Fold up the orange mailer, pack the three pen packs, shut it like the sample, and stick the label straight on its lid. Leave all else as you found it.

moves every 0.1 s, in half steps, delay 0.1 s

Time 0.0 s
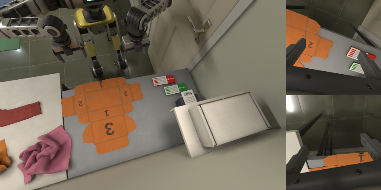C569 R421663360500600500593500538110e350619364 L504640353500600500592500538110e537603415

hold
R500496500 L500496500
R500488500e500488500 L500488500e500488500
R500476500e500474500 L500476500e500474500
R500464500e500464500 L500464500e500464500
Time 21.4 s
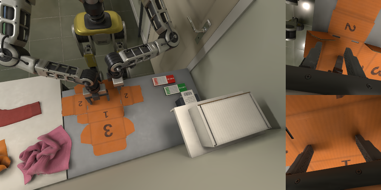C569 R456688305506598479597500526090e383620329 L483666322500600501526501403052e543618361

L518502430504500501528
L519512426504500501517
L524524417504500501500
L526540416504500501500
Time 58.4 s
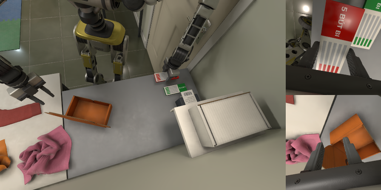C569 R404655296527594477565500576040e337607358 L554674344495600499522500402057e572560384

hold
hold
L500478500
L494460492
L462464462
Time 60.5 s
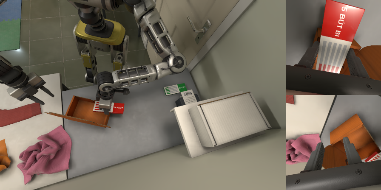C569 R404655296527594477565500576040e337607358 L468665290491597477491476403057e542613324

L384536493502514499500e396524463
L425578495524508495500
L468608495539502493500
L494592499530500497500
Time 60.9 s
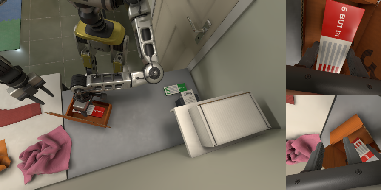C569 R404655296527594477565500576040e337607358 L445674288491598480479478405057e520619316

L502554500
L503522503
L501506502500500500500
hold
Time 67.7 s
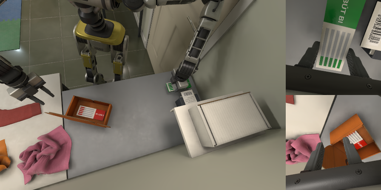C569 R404655296527594477565500576040e337607358 L567672327508600502524500403057e574568378

L425458476494508499500
L391496464492512500500
L384514462492514500500
L384518462490514500500
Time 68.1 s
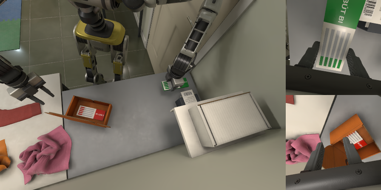C569 R404655296527594477565500576040e337607358 L554662323509600498520496402057e574567378

L382514462490512500500
L382508462489512502500
L382504462489514502500
L382502462490514500500
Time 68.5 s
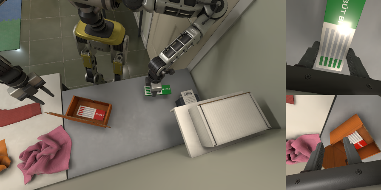C569 R404655296527594477565500576040e337607358 L528665315508599490510489401057e574582363

L384500462490514500500
L383500464492512500500e441580408
L381500464492512500500e427570407
L379498463490514500500e414562410
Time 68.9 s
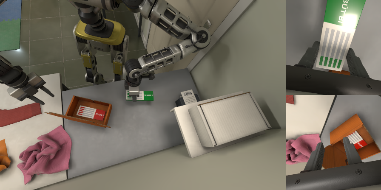C569 R404655296527594477565500576040e337607358 L503665307507598482500482402057e565601344

L381500464489514502500
L381500464489514502500
L381500466492512500500
L381500466492512500500
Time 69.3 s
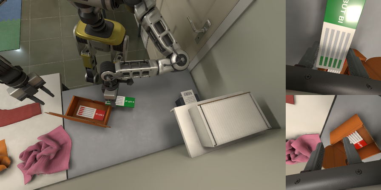C569 R404655296527594477565500576040e337607358 L477665299505596474490475404057e545613327

L381500466490514500500
L382506468494512501500
L385522475502508500500
L410550483515504497500
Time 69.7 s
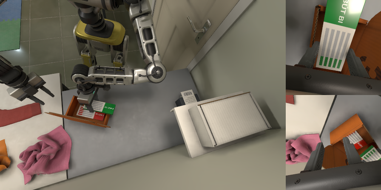C569 R404655296527594477565500576040e337607358 L451666291503595469482470407057e522618316

L453582491534502494500
L487586495536500494500
L499562498521500497500
L500532500
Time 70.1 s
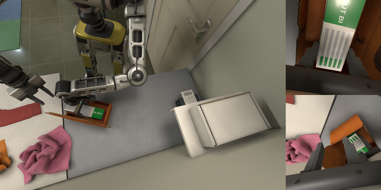C569 R404655296527594477565500576040e337607358 L439680288506599487479489403057e505622316

L501514502
L502504500
hold
hold
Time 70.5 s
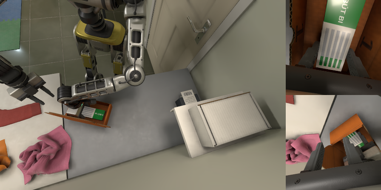C569 R404655296527594477565500576040e337607358 L439684289507599490479491403057e504624316

L500498500500500500511
L502488500498500501500
L505454497485500503500
L514420495472500506500
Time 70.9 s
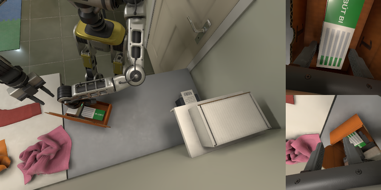C569 R404655296527594477565500576040e337607358 L439683289506599489479491403068e504624316

L535416500468500507500
L562432506473492508500e582476501
L585458514492460517500
L596480519509424531500
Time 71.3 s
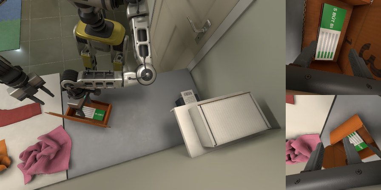C569 R404655296527594477565500576040e337607358 L446667289502595469482469406068e517619315

L602494514512408538500
L605500506505404538500
L610504497498402536500
L612506487492402535500
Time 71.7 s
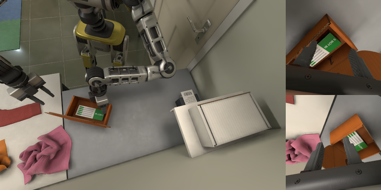C569 R404655296527594477565500576040e337607358 L468664291495596472547478415068e540620327

L614508479485402529500
L619510475482402525500
L620514469477402519500e553466554
L623516465476402513500e534476539
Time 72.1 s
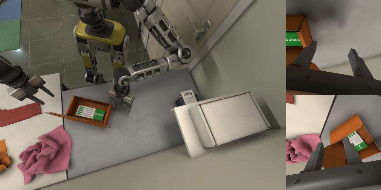C569 R404655296527594477565500576040e337607358 L493666288498591460595489471068e558616343

L624518463478404507500e516494526
L624520463477404503500e503510515
L624522463480406499500e491518502
L624524463482410496500e481526492
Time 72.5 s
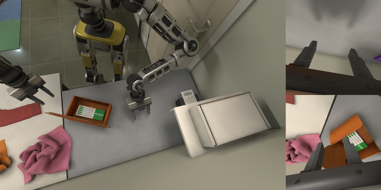C569 R404655296527594477565500576040e337607358 L520670280525584452590497543068e563614349

L623526465487414493500e474532481
L622528469490416491500e465534473
L623530474494416490500e457532463
L620530479498420491500e451526456
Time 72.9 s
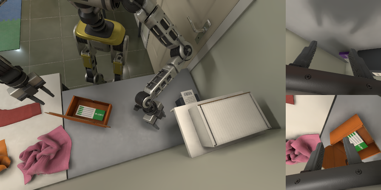C569 R404655296527594477565500576040e337607358 L547675272555578470546501589068e558620346

L604526485499434494500
L588522492501446496500
L575522495502454499500
L546514498502470500500
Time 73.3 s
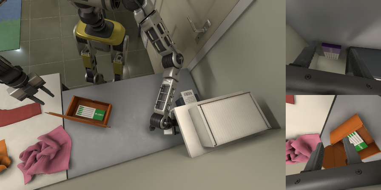C569 R404655296527594477565500576040e337607358 L570681269567574502496501600068e548624337

hold
L499500498500500500500
hold
hold
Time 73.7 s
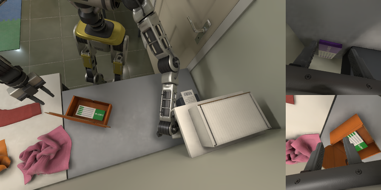C569 R404655296527594477565500576040e337607358 L577683269566574512482500598068e543623332

hold
hold
L527508500500502500500
L555518501500504500500
L557518503
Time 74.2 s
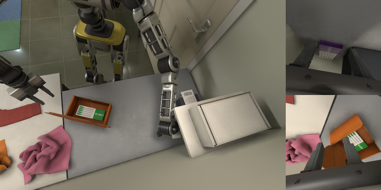C569 R404655296527594477565500576040e337607358 L578684269566574511483500599068e543623332

L542514504
L528510504
L520506503
L510504500
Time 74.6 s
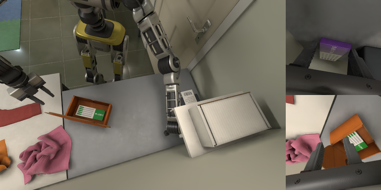C569 R404655296527594477565500576040e337607358 L588687270566574510484500599068e543623332

hold
L500500500
L500498500500500500487
hold
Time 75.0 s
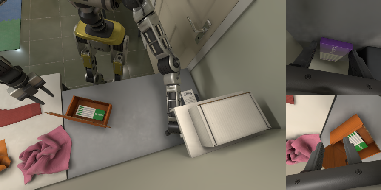C569 R404655296527594477565500576040e337607358 L590687270566574510484500599068e543623331

L500500500
hold
hold
L498492500
L490484498
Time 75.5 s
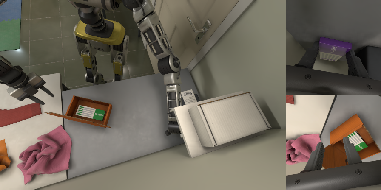C569 R404655296527594477565500576040e337607358 L590687270566574510484500599057e543622331

L467480492
L445482487
L457490490
hold
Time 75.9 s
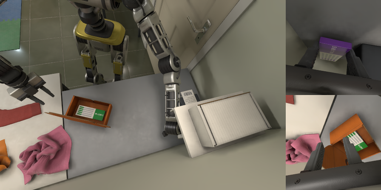C569 R404655296527594477565500576040e337607358 L583684268566575510484500599057e544623332

hold
hold
L447492492500510500500
L393484485501524502500e505508512
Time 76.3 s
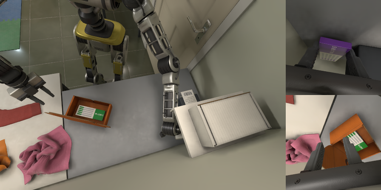C569 R404655296527594477565500576040e337607358 L581683268566574510484500599057e543623331

L379478492501540502500
L390474505502552500500
L403470518502568500500
L414466527502584500500
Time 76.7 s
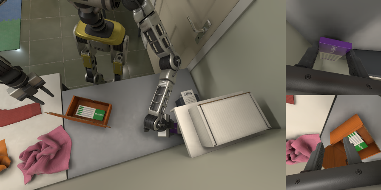C569 R404655296527594477565500576040e337607358 L558679266566575493512500599057e547625337

L427468530504592501500e577446559
L437472530504594499500e574428554
L447474526505596497500
L451476525505596497500
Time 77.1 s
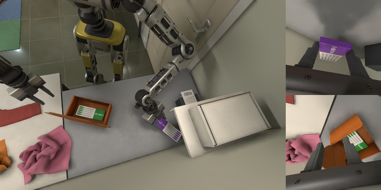C569 R404655296527594477565500576040e337607358 L542672272548575455569498572057e562615349

L453478524503596497500
L454482522501596496500
L455484518501594494500
L453484518501594494500
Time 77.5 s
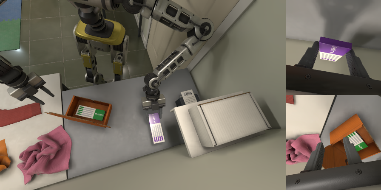C569 R404655296527594477565500576040e337607358 L531668277510576435599494509057e572595358

L459488515499580496500
L469490509497558497500
L474494506499546498500
L474494504499542496500
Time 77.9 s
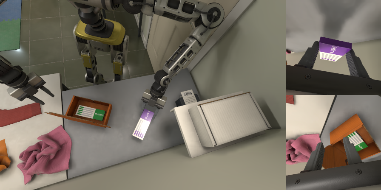C569 R404655296527594477565500576040e337607358 L522665281476576439588491453057e574584361

L472496506497542495500
L468496505497544497500
L466496506497546497500
L466496506495546497500
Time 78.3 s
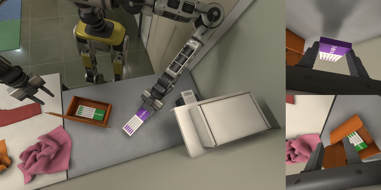C569 R404655296527594477565500576040e337607358 L516664282460576449568488428057e574585360

L457496506494550499500
L430496510490566498500
L400496514486580497500
L381498515484578498500e463594454
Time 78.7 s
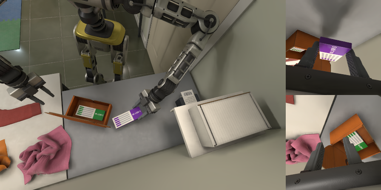C569 R404655296527594477565500576040e337607358 L506663283444575465535483408057e572593358

L374500513485566501500
L370500512485548503500
L371504509489530504500
L374518503495516503500
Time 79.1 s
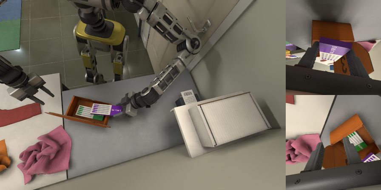C569 R404655296527594477565500576040e337607358 L479663286432572488488472405057e562613348

L390534495504508501500
L432556492521502497500
L475570492532500493500
L497558495528500494500
